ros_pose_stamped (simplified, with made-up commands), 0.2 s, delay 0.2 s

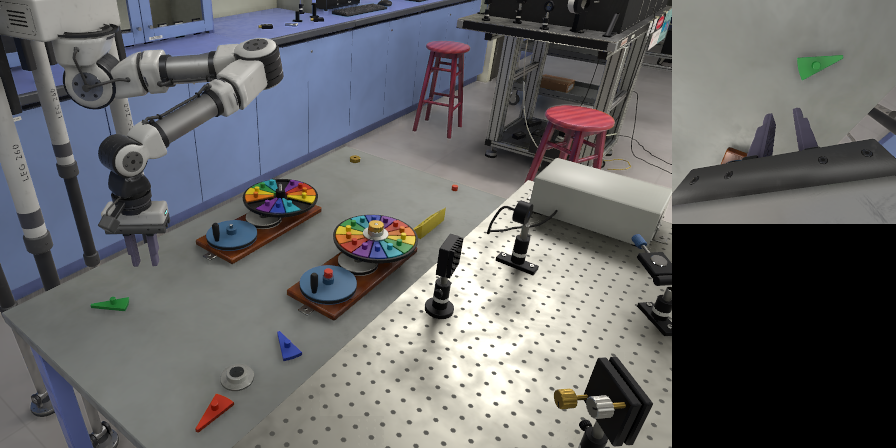R 499 -184 80, 1 1 -100, -87 -50 -1, 26. Base. Camera 1212 -791 693, -37 77 -52, 89 45 2
pose: {position: {x: 0.4993, y: -0.1842, z: 0.0801}, orientation: {x: -0.865, y: 0.502, z: 0.000, w: 0.006}}
gripper: {position: 0.0261}
base: {forward: 0.0000, left: 0.0000, turn_left: 0.000}

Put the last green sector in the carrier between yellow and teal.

pose: {position: {x: 0.4709, y: -0.2523, z: 0.0499}, orientation: {x: -0.877, y: 0.481, z: -0.001, w: 0.002}}
base: {forward: 0.0000, left: 0.0001, turn_left: 0.000}
